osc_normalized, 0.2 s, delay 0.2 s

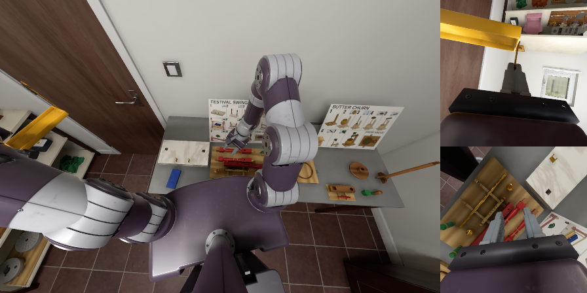R 329 -135 214, -9 37 -93, 78 60 16, 41. L 362 618 535, 48 68 -55, -82 57 0, 3. Base. Camera 4 -12 920, 45 -10 -89, -21 -98 0

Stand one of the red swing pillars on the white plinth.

[0.026, 0.034, -0.100, 0.080, 0.067, -0.209, 0.13, 0.000, 0.000, 0.000, 0.000, 0.000, 0.000, 1.00, 0.000, 0.000, 0.000]
